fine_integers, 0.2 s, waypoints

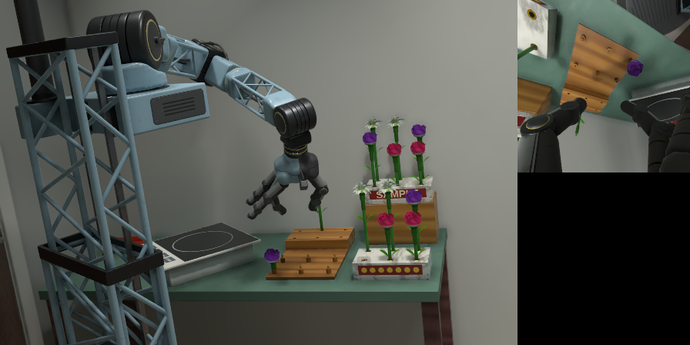R 459 -60 187, 22 35 -91, -80 60 3, 59, tips 0 -42 176, 30 124 157, 0 40 178, -30 122 159. Camera -715 -1321 666, 63 75 -21, 74 -66 -13
45870,-5993,18717,-12200,24754,3065,5884,0,-4209,17582,3034,12431,15697,0,4006,17795,-3034,12209,15936

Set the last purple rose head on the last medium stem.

44658,-5314,17902,-14327,23900,3513,5945,0,-4248,17587,3034,12441,15687,0,4032,17799,-3034,12618,15538
